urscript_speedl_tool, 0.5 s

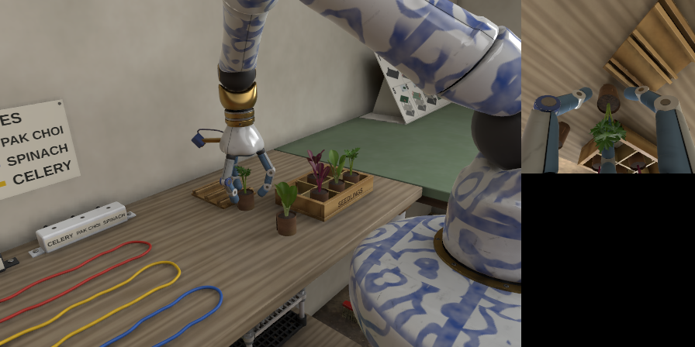R -53 345 768, -1 100 1, 56 0 83, 54, tips 0 -35 147, 31 17 146, -30 18 147. Base. Camera 1186, -2 37 93, 100 5 0

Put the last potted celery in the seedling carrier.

speedl(in_tool([0.000, 0.000, 0.001, 0.00, 0.00, 0.00]), a=5)
rq_move(224)
set_thumb([0.000, 0.023, 0.000])
set_index([-0.015, -0.010, 0.000])
set_middle([0.017, -0.011, 0.001])
set_base([0.000, 0.000, 0.000])
